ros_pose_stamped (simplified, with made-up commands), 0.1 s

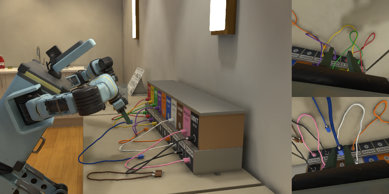R 495 -183 180, 50 4 -87, -7 100 0, 19. L 479 300 229, 26 0 -97, -2 100 -1, 38. Base. Camera 309 -1545 557, 19 96 -19, 98 -20 -1
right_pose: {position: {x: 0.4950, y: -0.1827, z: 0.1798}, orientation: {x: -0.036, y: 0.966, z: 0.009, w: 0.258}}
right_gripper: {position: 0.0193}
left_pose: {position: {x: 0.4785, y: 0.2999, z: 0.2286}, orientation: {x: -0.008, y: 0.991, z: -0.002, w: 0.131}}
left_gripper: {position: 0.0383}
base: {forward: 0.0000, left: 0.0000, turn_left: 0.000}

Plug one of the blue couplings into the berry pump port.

right_pose: {position: {x: 0.4948, y: -0.1813, z: 0.1799}, orientation: {x: -0.036, y: 0.966, z: 0.009, w: 0.257}}
right_gripper: {position: 0.0000}
left_pose: {position: {x: 0.4784, y: 0.3009, z: 0.2281}, orientation: {x: -0.008, y: 0.991, z: -0.002, w: 0.131}}
base: {forward: 0.0011, left: 0.0125, turn_left: 0.000}
